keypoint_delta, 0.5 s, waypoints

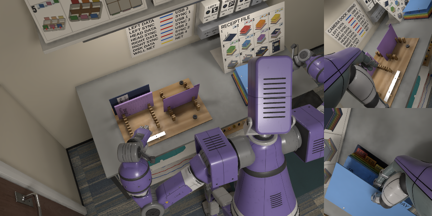R 533 1338 896, -95 26 -18, 24 96 15, 1, tips 16 38 124, 23 55 125, 6 53 125, -10 42 56. L -110 1131 416, 0 100 0, -23 0 -97, 96, tips 15 12 123, 21 -106 124, 4 -106 125, -13 -107 122. Base. Camera 1432, -3 89 46, 100 4 0

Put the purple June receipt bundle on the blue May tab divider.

R467464491541601512568603521t500497500i500504500m500505500r500500500 L500500500 B500500500
